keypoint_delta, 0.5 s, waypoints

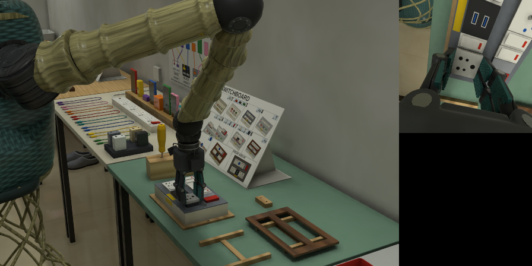R -42 709 1498, 0 100 0, 89 0 45, 44. Base. Camera 789, -1 32 95, 100 2 0

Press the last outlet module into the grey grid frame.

R500512500508500505491500497 B500500500
